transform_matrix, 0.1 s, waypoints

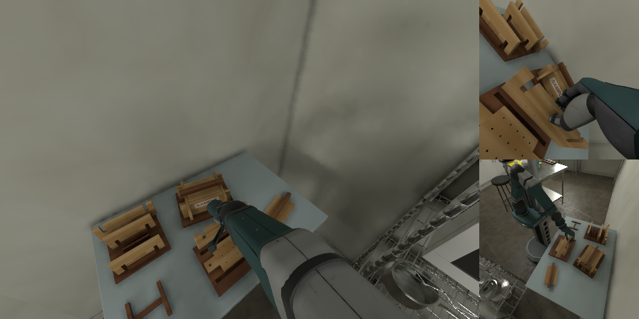R 66 587 1020, 20 7 -98, -25 97 2, 7, tips 16 37 124, 21 58 124, 4 59 125. Base. Head 65 41. Camera -24 250 1609, 32 68 -66, 90 -43 0
matrix: -0.948 -0.249 0.200 0.066 -0.239 0.968 0.072 0.587 -0.212 0.021 -0.977 1.020; gripper: 0.007; thumb: 0.016 0.037 0.124; index: 0.021 0.058 0.124; middle: 0.004 0.059 0.125
base: 0.000 0.000 0.000
head: 1.130 0.721

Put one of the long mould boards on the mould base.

matrix: -0.948 -0.251 0.196 0.066 -0.241 0.968 0.072 0.587 -0.208 0.021 -0.978 0.988; gripper: 0.000; thumb: 0.017 0.054 0.118; index: 0.020 0.049 0.121; middle: 0.004 0.052 0.122
base: 0.001 0.000 -0.001
head: 1.121 0.721
